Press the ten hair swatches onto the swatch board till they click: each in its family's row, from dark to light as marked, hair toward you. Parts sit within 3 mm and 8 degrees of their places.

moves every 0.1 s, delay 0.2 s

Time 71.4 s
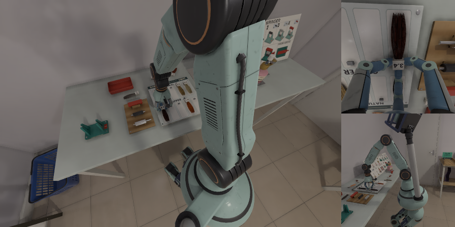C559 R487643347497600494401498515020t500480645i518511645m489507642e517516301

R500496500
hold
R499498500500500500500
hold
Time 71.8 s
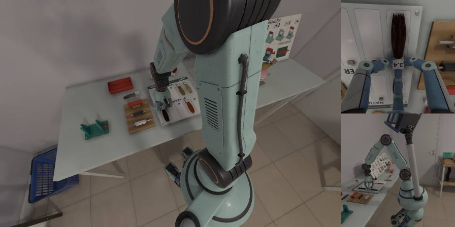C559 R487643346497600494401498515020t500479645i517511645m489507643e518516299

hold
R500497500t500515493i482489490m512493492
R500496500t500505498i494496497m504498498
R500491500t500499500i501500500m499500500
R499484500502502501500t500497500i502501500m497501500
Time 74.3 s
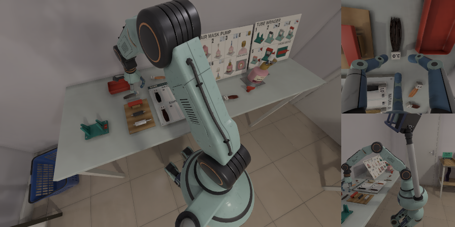C559 R444636378491599511509490599051t500466647i529517647m471516647e499532314

R499505499
R499512499500501500500
R499517499
R499519500
R500517500
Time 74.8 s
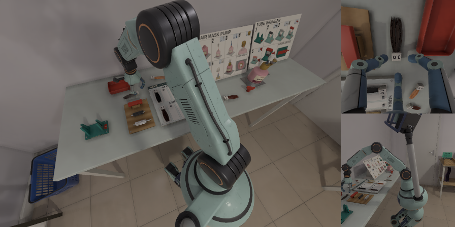C559 R444638378491599511510490599051t500466647i529517647m471516647e499532314

R500512500
R500506499
hold
hold
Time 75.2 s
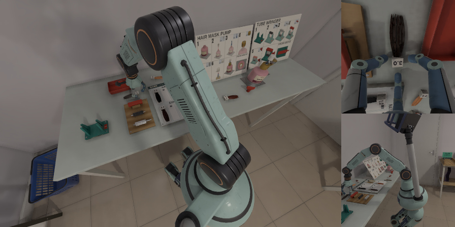C559 R444645378491599511510490599051t500466647i529517647m471516647e497535316

R500500500500501500500
hold
hold
R501500501t500507500i495497500m506497500
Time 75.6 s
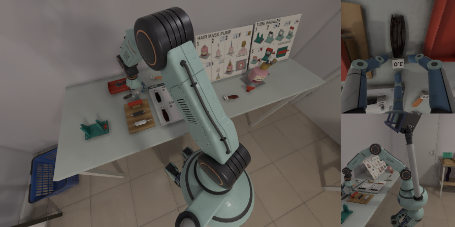C559 R443646378491599511511490599051t500466647i529517647m471516647e497535316

Rt500513500i490494500m511494500
Rt500513500i490494500m511494500
R500499500t500512500i490494500m511494500
Rt500506500i495497500m505497500
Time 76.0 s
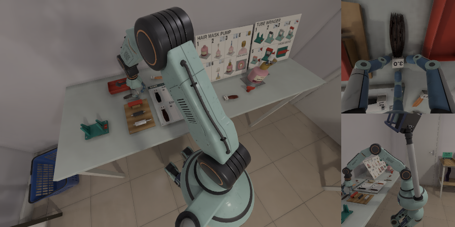C559 R444646378491599511511490599036t500475647i523513647m477513647e497535316

R500498500t500500499i500500499m505497499
R500492500t500509495i489492494m509495495
R500484500t500517491i479486488m518490489
R500470500t500524488i472482482m523487483
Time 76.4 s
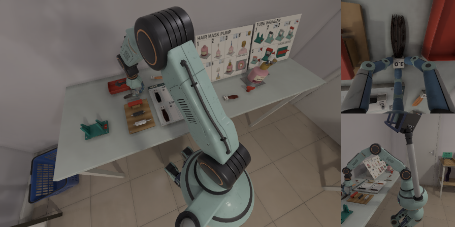C559 R444645378491599511511490599026t500479647i520513647m485509647e497535316

R502459501501497500500t500520490i477483485m518490488
R515462502503486501500t500516493i482485490m513493493
R528474503506474501500m512494493
R536486505508466500500t500518491i480483487m515492491
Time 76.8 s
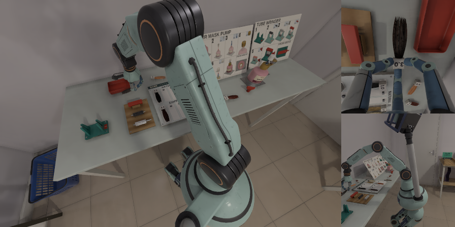C559 R445631378490599512506489599020t500481646i517513646m489506644e500530313

R538495506509463499500t500520490i477482485m517491489
R538500506507463496500t500522488i475480482m520489487
R539500506504462493500
R539500506499461492500m519490487
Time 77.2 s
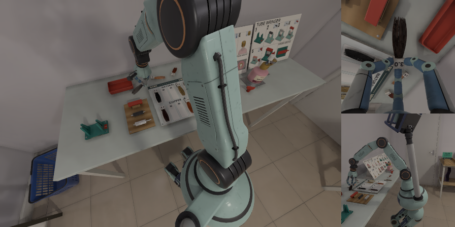C559 R460625381483597517457477587020t500481646i518513646m489506644e511522307

R538500507495461492500
R538502508489460494500
R536506508485462495500
R526520506487473497500
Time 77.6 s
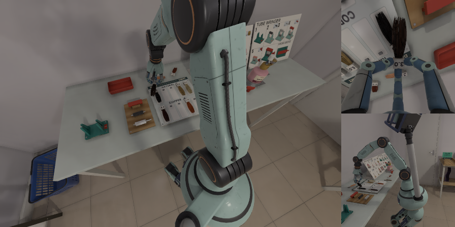C559 R477625383486599505414485549019t500481646i518512646m489506644e516521309

R514531503492485499500i476479482m518490488
R505528501496494500500
R501520500t500517492i482482488m512494494
R500511500t500516492i483483488m511495494
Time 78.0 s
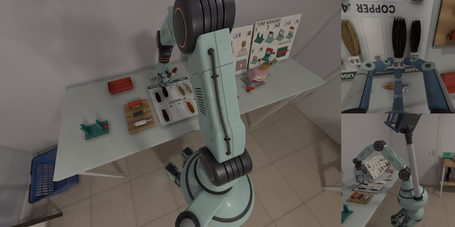C559 R487635385491598485402493518019t500481646i518512646m489506644e517529321

hold
hold
hold
R500501500499499496500
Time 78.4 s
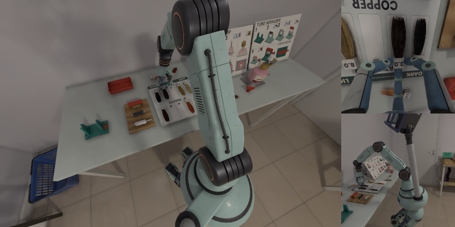C559 R487639385491598484402493517020t500481646i519512646m489507644e516532324

R500503501498497493500
R499504501498498495500
R500504500
R500504500i482482488m510494494
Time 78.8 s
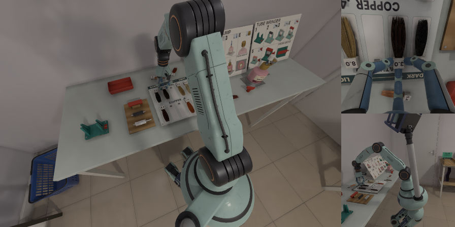C559 R487640385497598482401500515020t500481646i519512646m489507644e514533325

R500506500
R500508500
R500510500
R500510500t500518491i481481487m511494494
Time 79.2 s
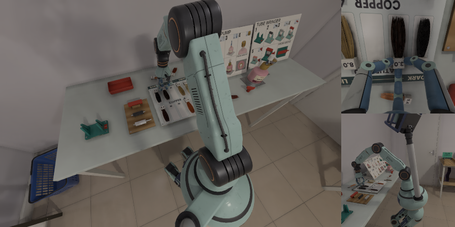C559 R487642385498598482401500515020t500481647i519512646m489507644e514535326

R500512500t500520490i478480485m513493493
Rt500521490i474485485m518489488
R500508499t500522489i473484484m518488487
R500502499
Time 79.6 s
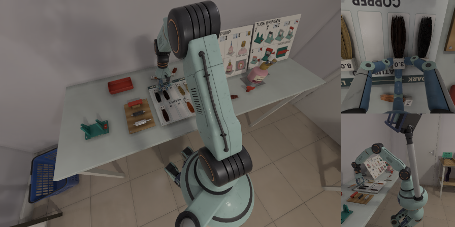C559 R487643386497598482401500515019t500481646i519512646m490507643e513536328

R500496499
R500496499
hold
hold
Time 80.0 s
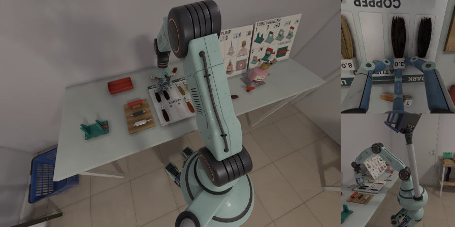C559 R487642385498598482401501515019t500482646i518513646m490507644e514535326

R500496500t500511495i486490493m510494494
R500494500t500499500i500499500m501500500
R500489500t500498500i502501500m498501500
R499483501501499500500t500496499i503502499m497502499
R494479509504494502500t500490500i509505500m489506501
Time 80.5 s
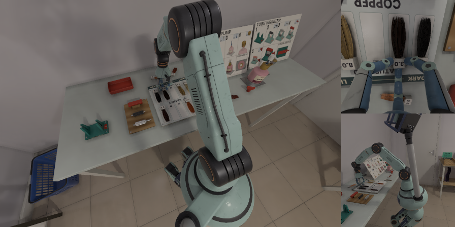C559 R487641385498598482401500515022t500480647i519514647m489507645e514535326

R487478520508487503500t500487500i510504500m485508502
R480486533513478504500m486507502
R475495541517470505500m491505501
R473499543517464504500i502500500
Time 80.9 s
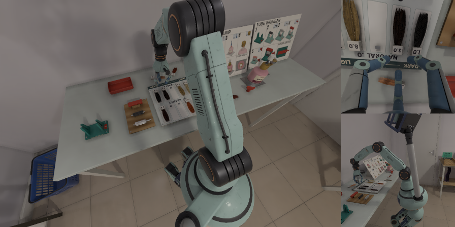C559 R483632391496599491400496501043t500469647i527517647m478513645e514533324

R474500539514461501500m497501501
R476501533509457497500
R479501527503455494500
R485502516497459493500
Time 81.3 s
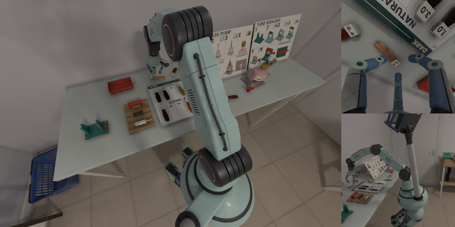C559 R472631409492599509415498447051t500466646i529517647m471517646e510538328

R490504507493466493500
R495508502495479495500
R498512500498492498500
R500509499499498500500
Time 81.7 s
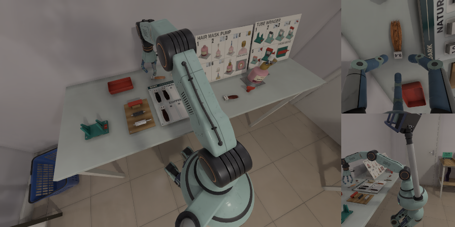C559 R466632415499600501457501409052t500466646i529517647m470517647e504553337

hold
hold
hold
R499506501
R498512501500499500500
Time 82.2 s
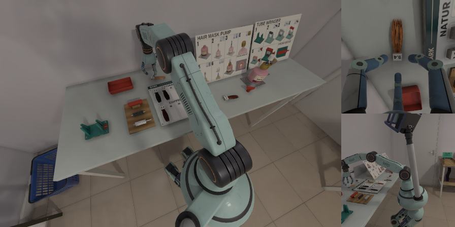C559 R466635415500600500461500408052t500466646i529517647m470517647e503556338

R498517501
R499519500500499500500
R499517500
R500511500
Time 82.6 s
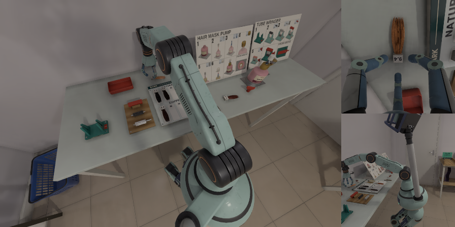C559 R465640415500600500462500408052t500466646i529517647m470517647e503559339

R500505500
hold
hold
hold
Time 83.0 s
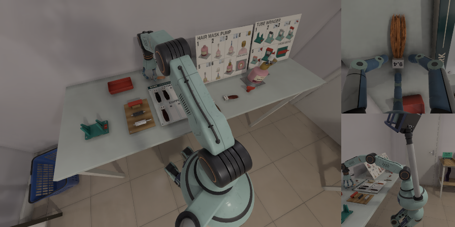C559 R465645415500600500462500407052t500466646i529517647m470517647e502561340

R500501500t500511500i490494500m511494500
hold
Rt500512500i490494500m511494500
R500499500t500508500i492495500m507496499
Rt500505498i493496497m508496497
R500497500t500512494i484490491m516491491
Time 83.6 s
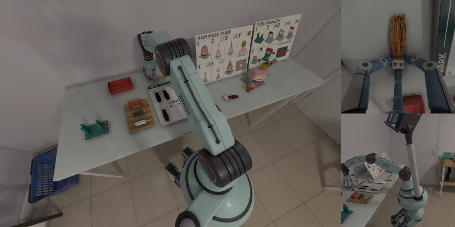C559 R465646415500600500462500407031t500477646i521512647m480511647e502561340

R500492500t500519490i476484483m522487485
R500484500t500519490i476484484
R500469501t500514493i484487490m512494493
R502457501501502500500t500513494i486488492m511496495
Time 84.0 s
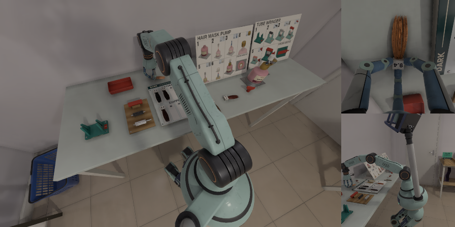C559 R465644415500600500462500407021t500480646i517512646m487507644e502560340

R514462503506510503500i486487491
R528476505511519506500
R538487501512525508500
R543495493511528509500t500515493i483485489m513493493
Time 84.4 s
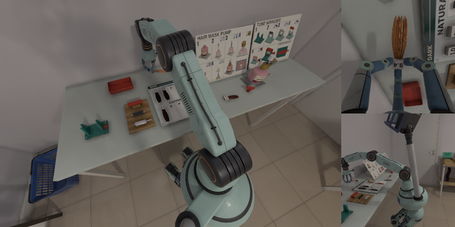C559 R467629416498600504457503410021t500480646i517512646m487507644e505551336

R548498483508530508500t500517491i480484486m515491490
R552499474504531506500t500519490i478482485m518490489
R553500466498529504500m517491489
R552500461494527502500m517491490
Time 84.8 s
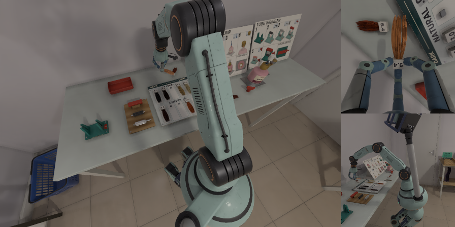C559 R486625414491597522423508437021t500480646i517511646m488507644e516531324

R549500458491524500500m516491490
R547500455489522499500
R545501452488521499500
R544501450487520498500i479481484
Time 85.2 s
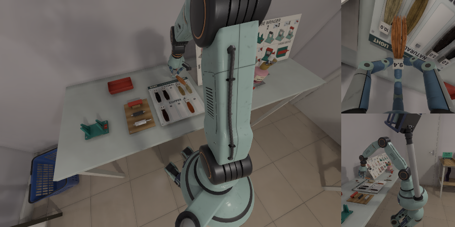C559 R509625398495598519404501473020t500480646i517511646m488507643e524520312

R543502450486519497500
R540506452487517497500
R528519464491512498500
R516530478494507499500
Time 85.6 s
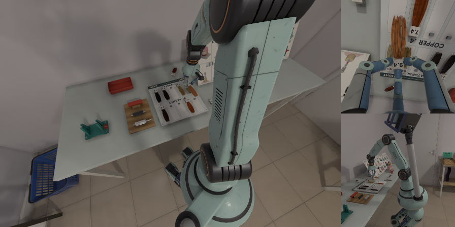C559 R529626376501600503400500504020t500480646i518511646m488507643e530514303

R507529491t500517491i481483487m512493493
R502520498498500499500t500515493i485484490m509495496
R500510499t500514493i486485490m507496496
R500503500m508496496
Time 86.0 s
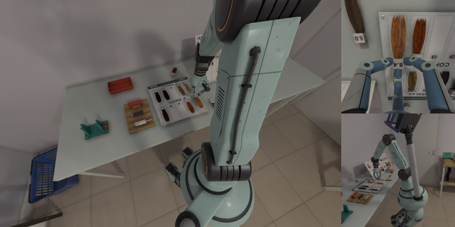C559 R537636365502600494401503517021t500480646i518510646m488507643e531515305

hold
R500500500
hold
R500502501501500500500
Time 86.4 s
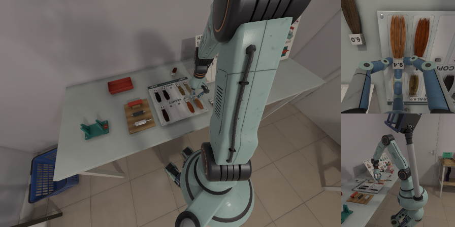C559 R538639365502600493401504516021t500479646i519510646m488507644e531516307

R501504502502501500500i485485490m507495497
R501504501
R500504500
R500505500
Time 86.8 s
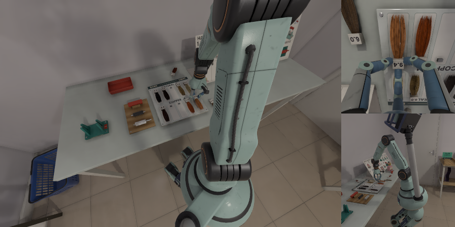C559 R538640365502600494402503517021t500479646i519510646m488507644e531516307

R500506500
R500508500
R500510500
R500511500t501517492i482483488m508494495
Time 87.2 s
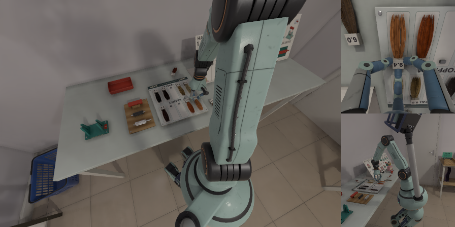C559 R538642365502600495402503517021t500479646i519510646m488507644e531517309

R500512500i478488487m516491489
Rt500519491i475487486m518490488
R500508499i476487486m517490489
R500501499
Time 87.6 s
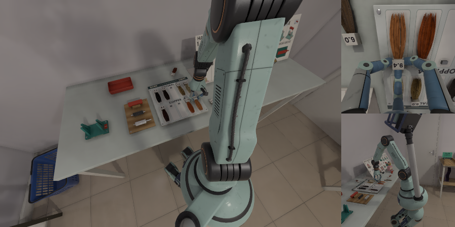C559 R538644366502600495402503517019t500480645i518510645m490506642e531518310

R500496499
R500496499
R500496499
hold
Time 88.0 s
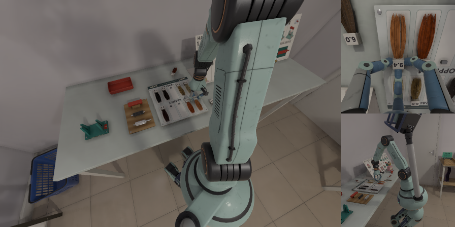C559 R538643365502600494402503517020t500480645i517511645m489506643e531517309

hold
Rt500510496i488492494m509494495
R500495499t500499500i499500500m501500500
R500490499501500500500t500498500i502501500m498501500
R503484499502500500500t500496500i503502500m497502500
R512477497508499500500t500490500i510504500m487507501
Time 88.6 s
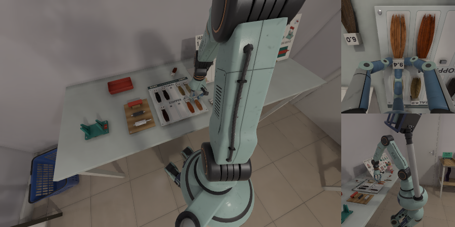C559 R538642365502600495402503517023t500478646i518512646m488507644e531517309

R524474494514498500500m485508502
R539481492513497500500t500492500m487507502
R550491491507497499500i504501501
R551500493498497499500m496502501
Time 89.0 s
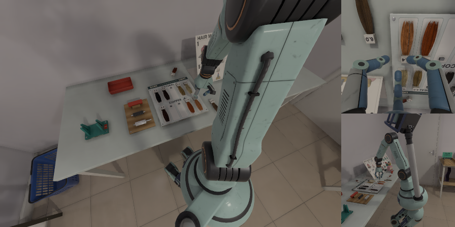C559 R545632364502600510401500515043t500469646i526516646m477514645e533512297

R543506495491498500500t500499501
R527509497490499501500
R514509499492499501500
R505506499
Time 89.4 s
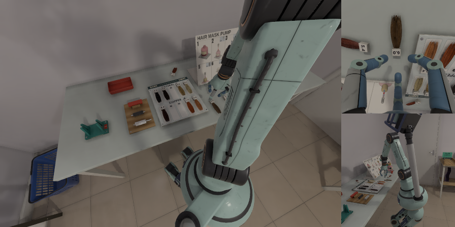C559 R565633361501600505401500511051t500466646i529517647m472516646e538511298

hold
R500500500499500500500
R500500500
hold
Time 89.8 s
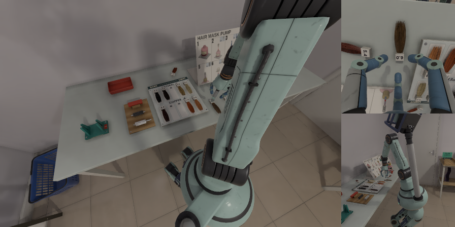C559 R567635361500600500401500510051t500466647i529517647m471516646e540513303

R499501500
R498506502
R497513503
R496519503
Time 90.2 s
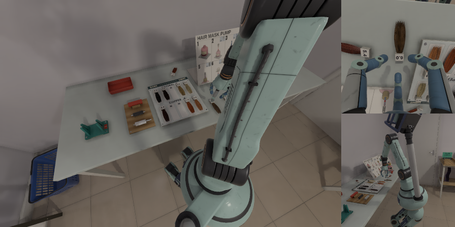C559 R567635361500600500401500510051t500466647i529517647m471516646e540513303

R497521502
R498517501
R499512500
R500506500
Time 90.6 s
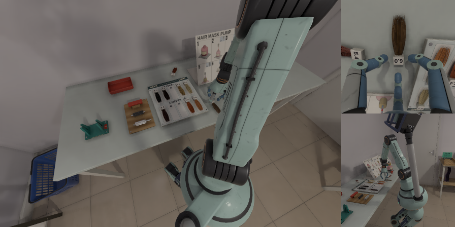C559 R566643362500600499401500510051t500466647i529517647m471516646e542516308

hold
hold
R501501500t500507500i494497500m504498501
R501502500t500513500i489494500m510495501
R501501500500501500500t500513500i489494500m510494501
